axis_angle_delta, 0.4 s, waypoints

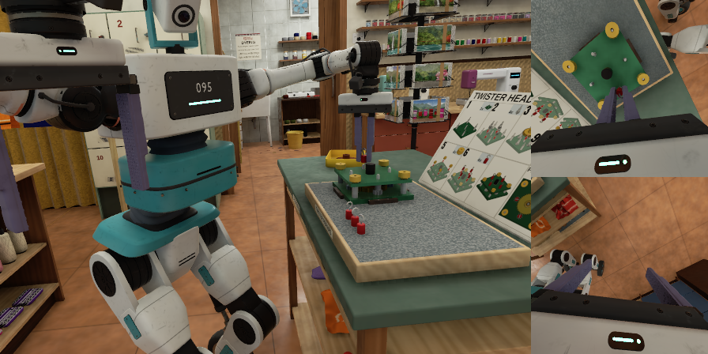R 330 -386 218, 0 0 -100, 0 -100 0, 128. L 406 311 117, 0 0 -100, -98 -21 0, 14. Base. Camera 707 -564 333, -56 78 -28, 82 57 -6

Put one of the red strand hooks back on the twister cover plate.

right position: 0.0 0.0 0.0
left position: 0.0 0.0 -2.2; rotation: -0.87 -0.35 0.35 0.1; gripper: 0.0
base: 0.0 0.0 0.0
